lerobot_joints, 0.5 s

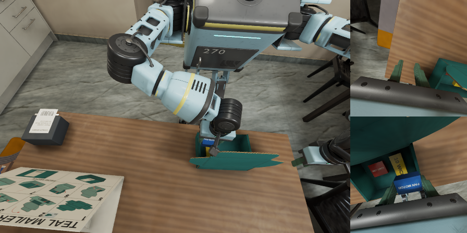R joints 128 22 -108 99 -81 75 -101, 483 -71 914, -1 -1 -100, -8 -100 1, 59. L joints 132 40 -115 90 102 -76 47, 560 252 930, 1 1 -100, 1 -100 -1, 30. Torso joints 412. Base. Camera 705 -225 1497, -48 2 -87, -3 100 4
{"right_j1.pos": 127.7, "right_j2.pos": 21.7, "right_j3.pos": -108.4, "right_j4.pos": 99.2, "right_j5.pos": -81.0, "right_j6.pos": 75.2, "right_j7.pos": -100.8, "right_grip.pos": 54, "left_j1.pos": 132.2, "left_j2.pos": 39.5, "left_j3.pos": -115.1, "left_j4.pos": 89.6, "left_j5.pos": 102.0, "left_j6.pos": -76.0, "left_j7.pos": 46.8, "left_grip.pos": 27, "t1.pos": 411.7, "forward.pos": 0.0, "left.pos": 0.0, "turn_left.pos": 0.0}

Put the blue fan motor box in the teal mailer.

{"right_j1.pos": 126.0, "right_j2.pos": 6.3, "right_j3.pos": -105.9, "right_j4.pos": 89.4, "right_j5.pos": -79.8, "right_j6.pos": 75.8, "right_j7.pos": -99.1, "right_grip.pos": 50, "left_j1.pos": 132.3, "left_j2.pos": 39.5, "left_j3.pos": -115.0, "left_j4.pos": 89.7, "left_j5.pos": 102.0, "left_j6.pos": -76.0, "left_j7.pos": 46.9, "left_grip.pos": 27, "t1.pos": 411.1, "forward.pos": -0.2, "left.pos": 0.1, "turn_left.pos": 0.0}
